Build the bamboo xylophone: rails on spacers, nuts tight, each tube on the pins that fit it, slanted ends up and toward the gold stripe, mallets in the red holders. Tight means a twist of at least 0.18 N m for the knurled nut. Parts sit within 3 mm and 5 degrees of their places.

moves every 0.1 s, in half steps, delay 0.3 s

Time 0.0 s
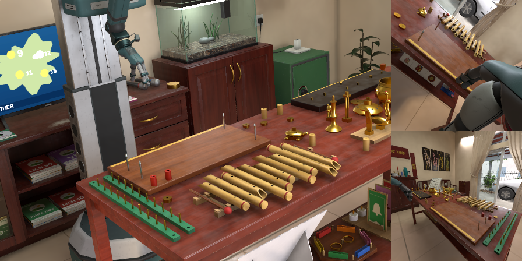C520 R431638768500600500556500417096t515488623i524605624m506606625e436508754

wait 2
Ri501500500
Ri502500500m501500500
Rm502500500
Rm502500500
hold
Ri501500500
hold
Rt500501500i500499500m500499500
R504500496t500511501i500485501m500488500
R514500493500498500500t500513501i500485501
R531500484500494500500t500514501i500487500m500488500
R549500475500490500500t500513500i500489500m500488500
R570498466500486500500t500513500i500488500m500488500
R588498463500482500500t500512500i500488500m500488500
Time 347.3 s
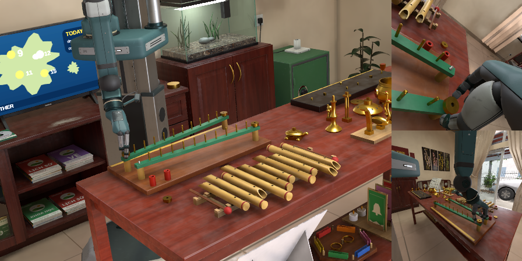C520 R427667663495600498526500404019t515523625i515571626m506543574e417526697

R500500500498492506500
R500500500
hold
hold
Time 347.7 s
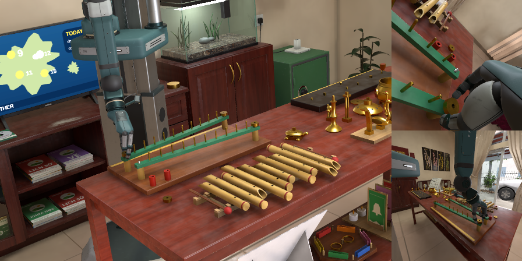C520 R427667663488599495538500407019t515523625i515571626m506543574e418527697

Rt500503500i500496500
Rt500506500i500494500
Ri500493500
Rt500501500i500493500
Rt500503499i500497499
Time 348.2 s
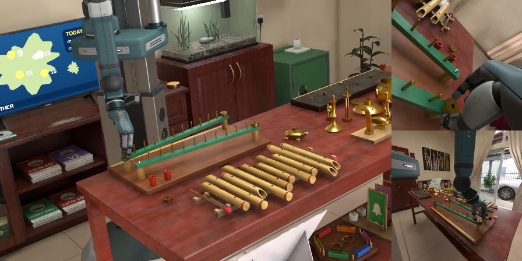C520 R427667662487599495539500408017t515524625i515569626m506543574e418527697

Rt501507498i501494498m500500499
Rt501512497i501491497m500500497
Rt501513497i501489497
R500500500m500500497
Ri502489497m500500497
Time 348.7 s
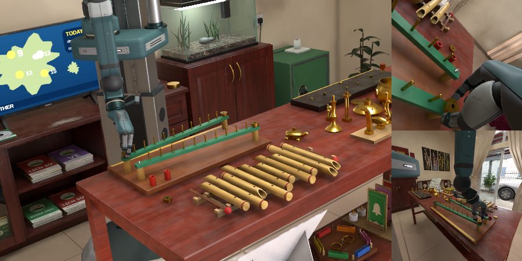C520 R427667663488599495539500408012t515527624i515564626m506543572e418527697

Rm500500497
Rt502511497i502490497m500500497
Rt502508498i501493498m500500497
Rt501505499i500495499m500500497
Rt501506499m500501498
hold
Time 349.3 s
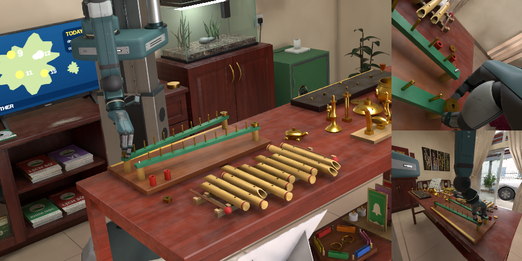C520 R427667663488599495539500408012t514527624i516564625m507544567e418527697

Rm500500501
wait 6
Rt501508498i501492498m500500501
Rt500498500i500502500m500500502
Rt499495500i501505500m500500503
Rt494496500i505504500m500500503
Rt488500500i511500500m500500503
Rt485506500i515494500
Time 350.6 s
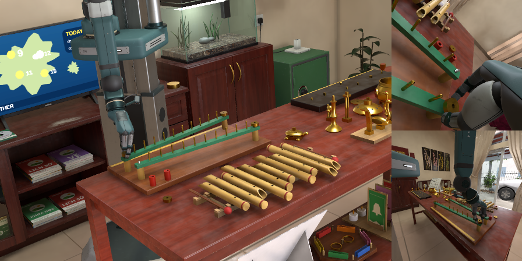C520 R427667663488599495539500408013t514526624i515565626m507544567e418527697

Rt487508500i512492500m500500502
Rt496509500i505491499
Rt505511499i497490498
Rt510513499i493488497m500500501
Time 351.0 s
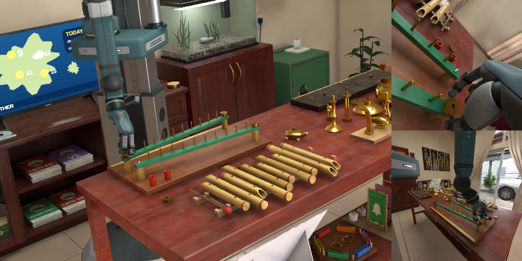C520 R427667662488599495539500408014t501525625i529565626m507544571e418527697

Rt510507500i494492498
hold
Rt510506499i494493497
Rt512506499i494493497m500501501
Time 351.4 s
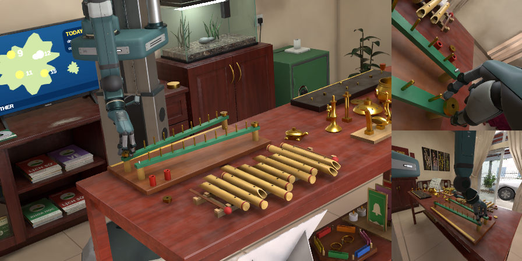C520 R427667663488599495539500408002t500533624i529557626m507544573e418527697

Rt513506499i493494497
Rt515507499i494494497
Rt516508498i493493497
Rt517509498
Rt516509498i496492497
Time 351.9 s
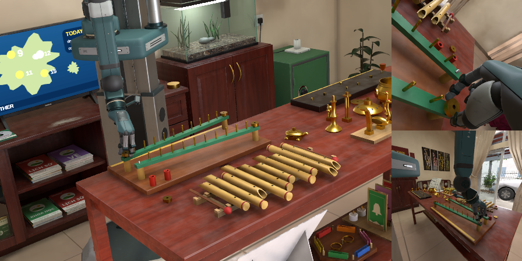C520 R428667663488599495539500408006t500531624i524560626m507544574e418527697

Rt512496501i496504500
Rt512494501i497507500
Rt509494501i499507501
Rt500497500i503504500
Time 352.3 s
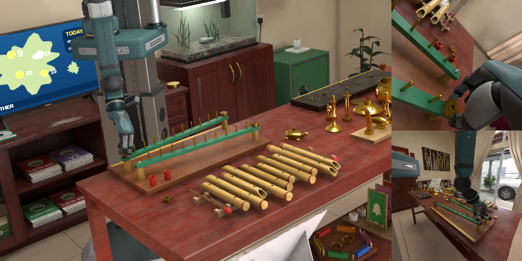C520 R428667662488599494539500408009t503529623i517561625m507544574e418527697

Rt491500500i509501500
Rt486505500i514496500
Rt485508500i514493500
Rt492509500i508492500
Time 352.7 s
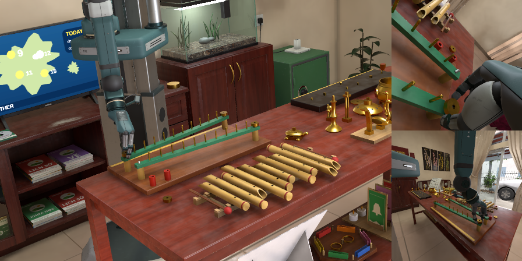C520 R428667663488599495539500408019t514522625i516568626m507544574e418527697

Rt501510500i500490499
Rt508512499i494488497
Rt509511499i492488497
Rt510506500i494493498
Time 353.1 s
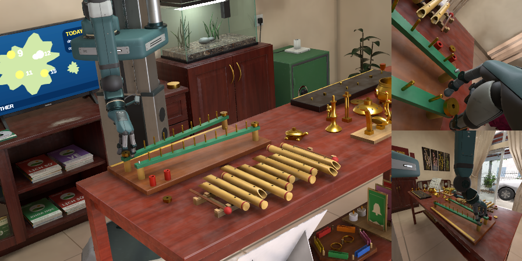C520 R427667663488599495539500408008t497530625i532561626m507544574e418527697

Rt510505500
Rt512505499i495493497
Rt513506499i494494497
Rt514506498i493494496
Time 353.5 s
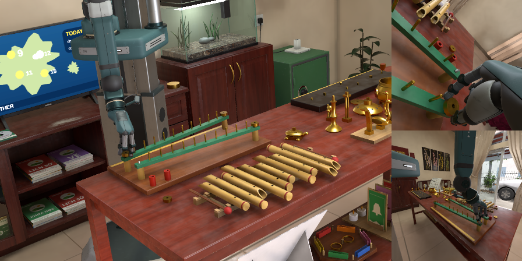C520 R428667663488599495539500408003t500533624i528557626m507544574e418527697

Rt516507499i493494497
Rt517508498i494493497
Ri495492497
Rt516510498
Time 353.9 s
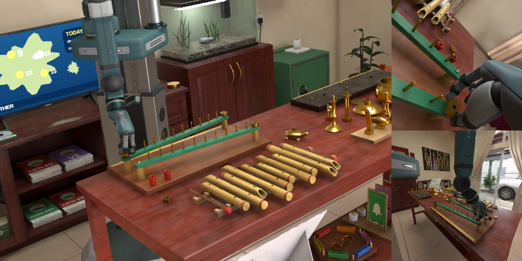C520 R428668663488599495539500408006t500531623i523560625m507544574e418527697

Rt511506499i498495498
Rt511498501i498503500
Rt511493501i498508500
Ri499507501
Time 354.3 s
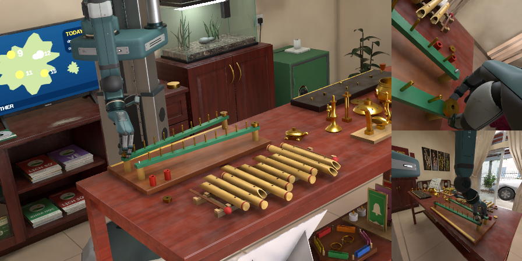C520 R428667662488599494539500408009t503529623i517561625m507544574e418527697

hold
hold
hold
hold
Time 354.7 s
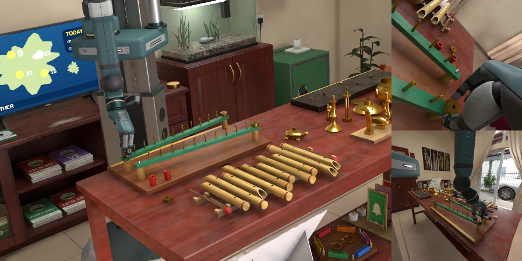C520 R428667663488599495539500408018t514523624i515567625m507544574e418527697

Rt500501500i500501499
Rt501501500m499499500
hold
Ri500501500
R500500500502502498500
R498500500502508496500
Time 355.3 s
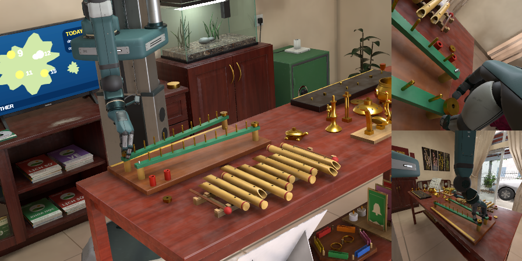C520 R427667662488599495539500408019t515523624i515570625m506544574e418527697

R498498498502512492500
R498500498502514492500
R498500498502510492500
R498500500502508496500
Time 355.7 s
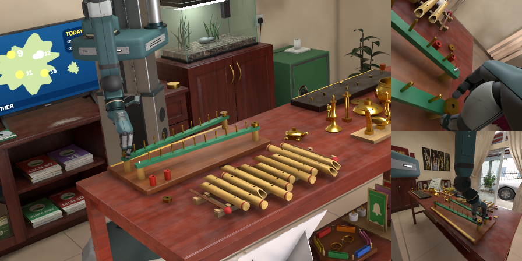C520 R427667662490599497534500406019t515523624i515570625m506544574e417527697

hold
hold
R500500500500500500500
hold
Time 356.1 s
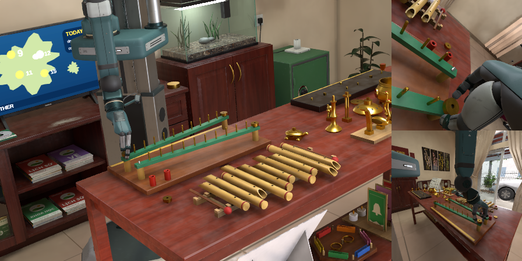C520 R427667662494600499529500404019t515523624i515570625m506544574e417527697

Rt500504500i500495500
hold
Rt500504500i500495500
Rt500499500i500495500
Rt500498500i500495500
Rt500501500i500499500
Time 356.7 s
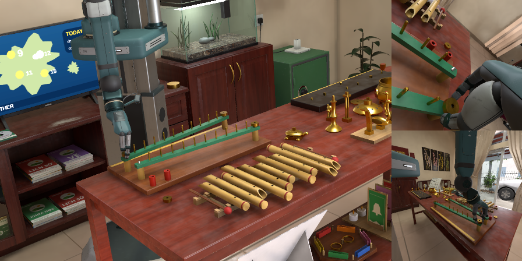C520 R427667662494600499529500404015t515525624i515566625m506543574e417527697

Rt501506499i501496498
Rt501510498i501492497m501500497
Rt501511498i501490497
Rm500500497
Rm500500497
Rm500500497
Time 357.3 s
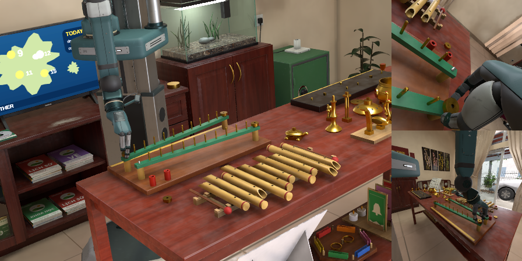C520 R427667662494600499529500404013t515526624i516563625m507544572e417527697

Rm500500497
hold
Rm500500497
hold
hold
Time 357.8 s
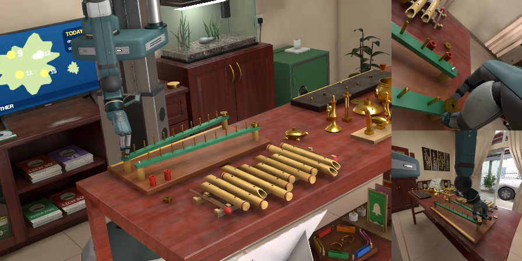C520 R427667662494600499529500404012t515526624i515563625m507544567e417527697

Rm500501497
hold
hold
hold
hold
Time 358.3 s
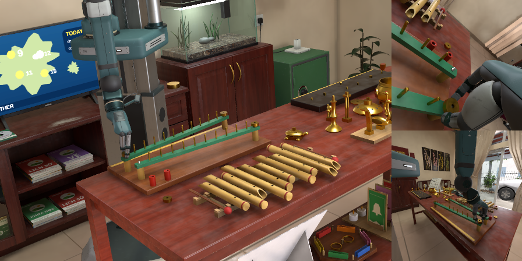C520 R427667662494600499529500404013t515526624i515563625m507545563e417527697

hold
Rt501506498i501494498m500500501
Rt500496500i500504500m500500502
Rt498495500i501505500m500500503
Rt493497500i506503500m500500503
Rt487502500i512498500
Rt485507500i514493500m500500502
Rt489509500i510492500
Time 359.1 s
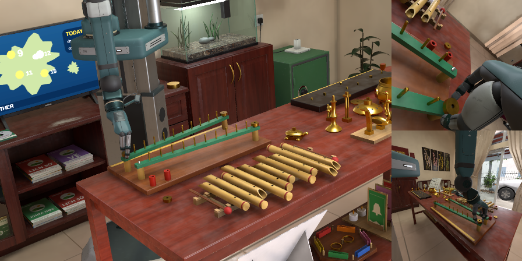C520 R427667662494600499529500404019t512522624i517568625m507545566e417527697

Rt498509500i503491499m500500502
Rt506511500i496490498
Rt510512499i493488497
Rt510507500i494492498
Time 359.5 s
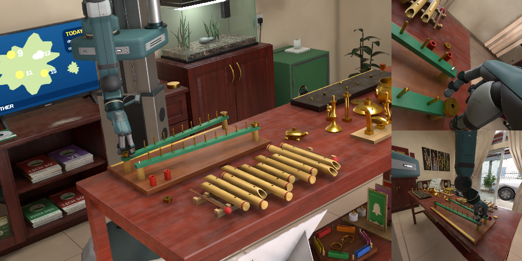C520 R427667662494600499529500404007t498530624i531559625m507545568e417527697

hold
Rt511505499i494493496
Rt512505498i493493496m500500501
Rt514506498i493493496
Rt515506499i493493497
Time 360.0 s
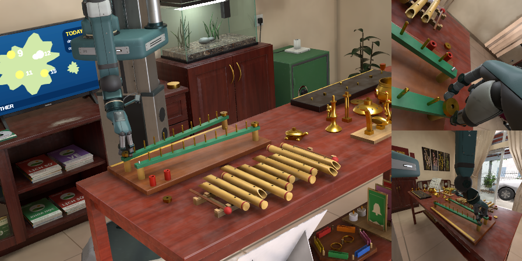C520 R427667662494600499529500404003t500533624i528557625m507545569e417527697

Rt517507499i494492497
Rt517508498i495492497
hold
Rt514496502i497504501
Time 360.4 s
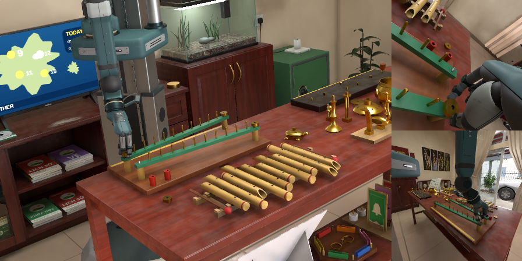C520 R427667662494600498529500404006t502531623i520560625m507545569e417527697

Rt514493502i498507501
Rt514492502i499508501
Rt501497500i503504500
Rt490500500i510500500
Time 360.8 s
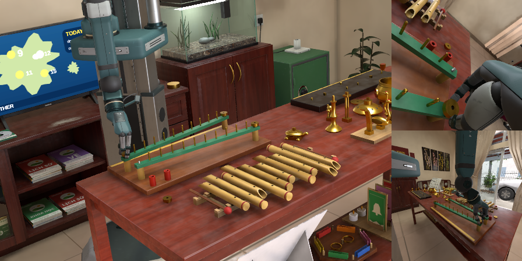C520 R428667662494600498529500404014t510525624i515564625m507545570e417527697

Rt484505500i515495500
Rt485508500i514492500
Rt493509500i506491499
Rt502511500i498490498
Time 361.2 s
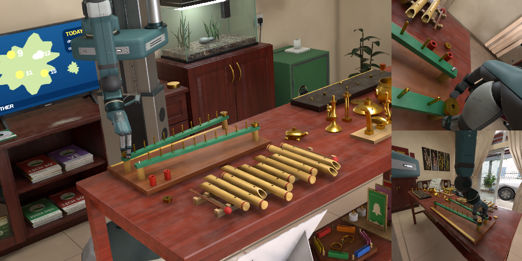C520 R427667662494600499529500404017t505523625i525566626m507545570e417527697

Rt509512499i493488497
Rt511508499
Ri495492497
Rt510505499i494493496
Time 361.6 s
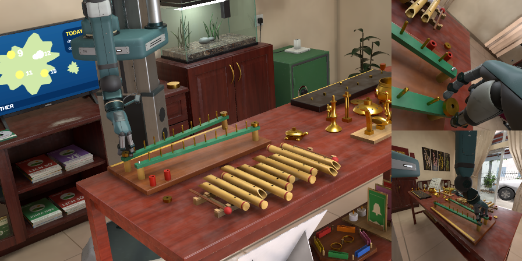C520 R427667662494600499529500404003t499533625i530557625m507545570e417527697

Rt512506499i494493496
Rt513506499i493493497
Rt515506499i493493497
Rt517507499i493493497
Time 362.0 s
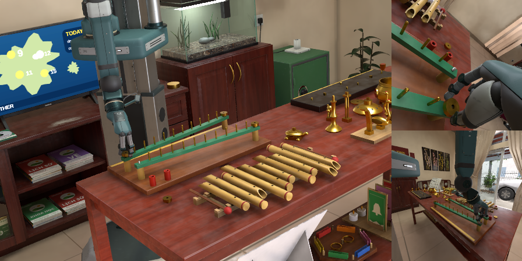C520 R428667662494600499529500404004t500533623i527558625m507545570e417527697

Rt517508498i494492496
Rt517508498i497492497
Rt514508498
Rt514503500i499497499
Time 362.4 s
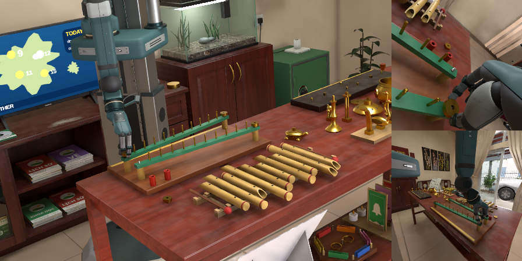C520 R427668662494600498529500404007t502531623i518560625m507545570e417527697

Rt514495501i498504500
Rt514492502i498508501
hold
hold
R496500500t500499500i500502500
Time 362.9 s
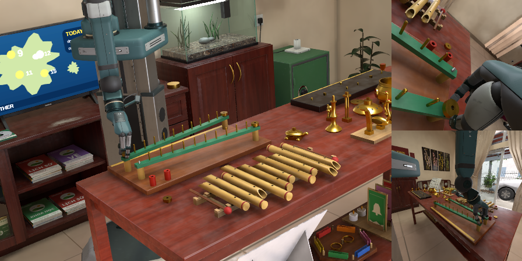C520 R428668662494600498529500404014t508525623i515563625m507545570e417527697

hold
Rt500501500
R498500500i500502500m500499503
Rm500499504
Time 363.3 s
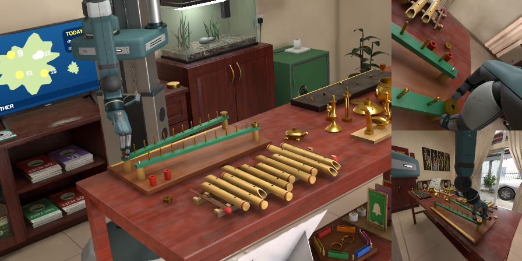C520 R427667662494600499529500404019t515522624i515568625m507545570e417527697

R500500500t500499500i500503500
hold
Rm500500501
hold
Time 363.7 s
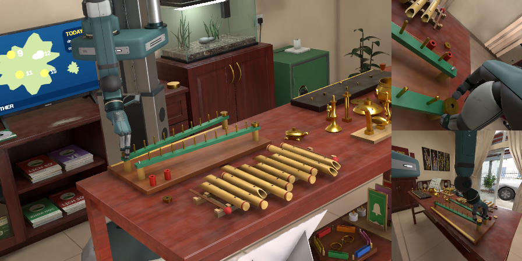C520 R427667662494600499529500404019t515523624i515570625m507544573e417527697

hold
R500492500
R500482500
R500466500
R500458500
R500462500
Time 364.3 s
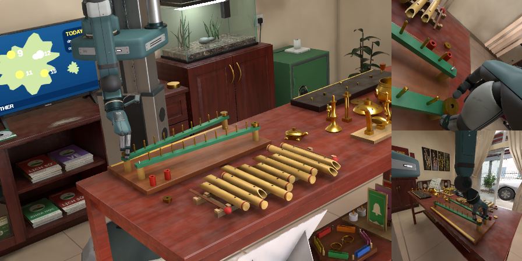C520 R427666662494600499529500404021t515522624i515572625m507544574e417525698

R500474500
hold
R500496500
hold
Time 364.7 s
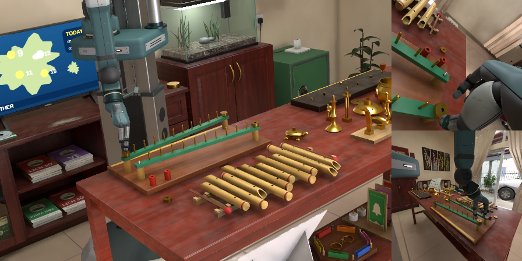C520 R427659662494600498529500404021t515522624i515572625m507544574e416518701

hold
Rt500499501i500502501m499500501
Rt500492502i501510502m499501510
Rt500480502i503521502m498514535
Rt500473499i506527499m498537547
Rt500475497i506521497m498557538
